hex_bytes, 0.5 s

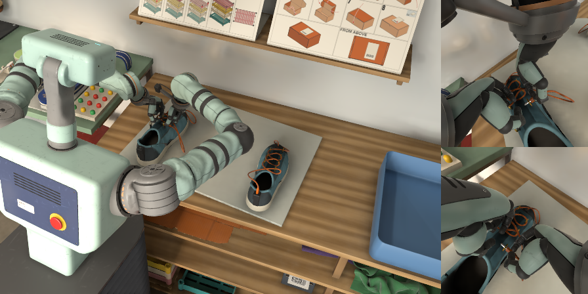R -129 1023 1144, -42 82 -38, 27 52 81, 0, tips 16 30 91, 16 44 91, 6 38 53. L -164 1010 1162, 20 96 -21, -38 -12 -92, 5, tips 14 -27 90, 15 -53 92, 6 -36 62. Base. Camera 1123, 4 70 72, 100 -5 0

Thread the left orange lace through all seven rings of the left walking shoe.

8647FF80B80F8167DFFFA8008008008008008008008008008408128A7800800800EFB800800800800800800800800800800800800
